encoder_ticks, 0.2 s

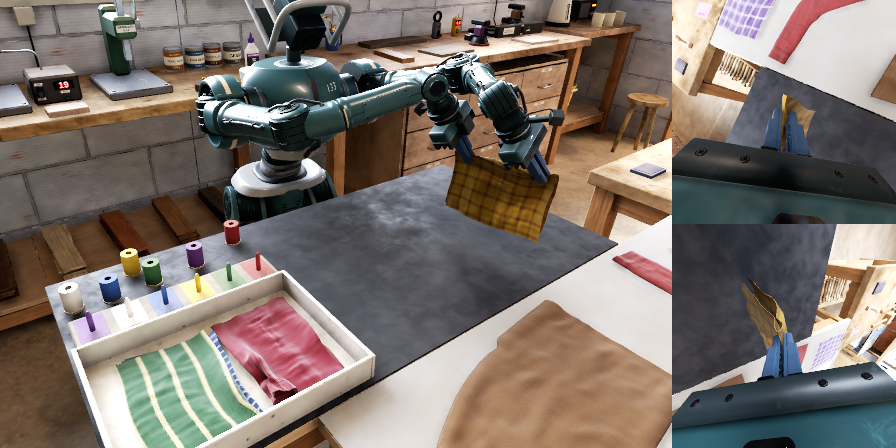R joints 98 -8 -76 66 -88 71 -121, 479 220 216, 15 54 -83, -31 82 48, 2. L joints 110 21 -107 59 73 -99 -134, 638 279 217, 26 56 -78, 31 -82 -48, 8. Torso joints 289. Base. Camera 1236 -616 651, -73 46 -50, 52 85 2
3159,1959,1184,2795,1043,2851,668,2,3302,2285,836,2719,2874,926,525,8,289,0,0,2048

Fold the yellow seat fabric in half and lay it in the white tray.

3159,1960,1184,2796,1043,2851,670,0,3303,2287,836,2722,2874,926,526,4,289,1,-33,2027
